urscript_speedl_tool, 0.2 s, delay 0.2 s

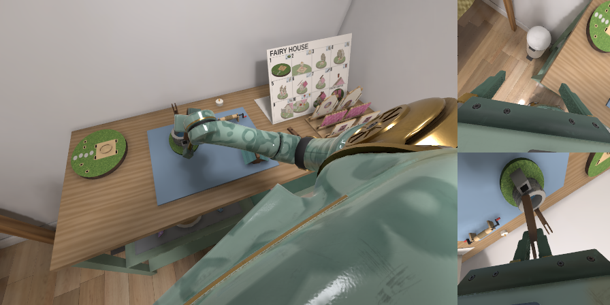R -138 439 455, -36 59 72, -93 -31 -22, 15. L -527 422 -2, -30 89 33, 73 0 68, 110. Base. Camera 592, 0 81 59, 100 0 0

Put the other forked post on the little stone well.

speedl(in_tool([0.031, 0.041, 0.000, 0.10, -0.24, -0.45]), a=5) # right
rq_move(255) # right
speedl(in_tool([0.000, 0.000, 0.000, 0.00, 0.00, 0.00]), a=5) # left
rq_move(0) # left
set_base([0.000, 0.000, 0.00])
